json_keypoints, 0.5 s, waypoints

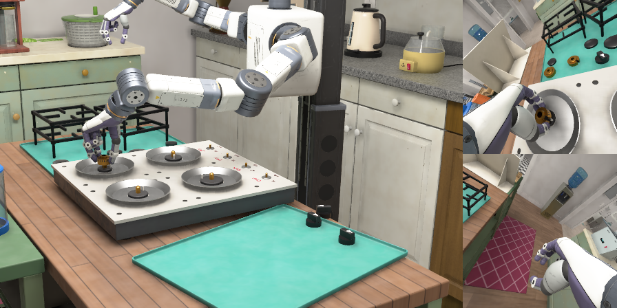R 531 -399 268, 0 -1 -100, 100 1 0, 31, tips 15 24 124, 24 69 126, 6 69 125, -10 40 66, -21 39 60. L 674 449 94, 1 0 -100, -71 70 -1, 28, tips 15 -23 124, 23 -66 126, 6 -66 125, -10 -42 56, -22 -42 51. Base. Camera 835 2141 628, -27 -92 -30, -96 28 1
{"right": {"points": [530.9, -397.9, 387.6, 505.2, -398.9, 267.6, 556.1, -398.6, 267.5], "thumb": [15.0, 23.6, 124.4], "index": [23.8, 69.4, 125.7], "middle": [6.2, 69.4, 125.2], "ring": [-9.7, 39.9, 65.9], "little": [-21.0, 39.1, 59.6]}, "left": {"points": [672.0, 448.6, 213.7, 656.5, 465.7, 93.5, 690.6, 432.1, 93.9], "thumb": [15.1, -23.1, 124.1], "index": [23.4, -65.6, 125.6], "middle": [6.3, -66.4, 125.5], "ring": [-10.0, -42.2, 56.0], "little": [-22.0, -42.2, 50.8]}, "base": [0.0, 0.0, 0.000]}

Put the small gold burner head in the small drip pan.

{"right": {"points": [530.9, -397.9, 387.6, 505.1, -398.9, 267.7, 556.1, -398.6, 267.5], "thumb": [15.2, 23.5, 124.6], "index": [23.8, 69.6, 125.7], "middle": [6.5, 69.3, 125.4], "ring": [-9.8, 39.9, 65.4], "little": [-20.7, 39.2, 59.7]}, "left": {"points": [671.2, 448.5, 202.3, 661.1, 460.3, 82.2, 684.5, 437.3, 82.5], "thumb": [16.0, -36.7, 121.1], "index": [22.8, -58.9, 123.5], "middle": [5.6, -58.7, 122.3], "ring": [-10.4, -41.7, 56.7], "little": [-21.6, -42.2, 50.7]}, "base": [-0.1, 0.2, 0.000]}
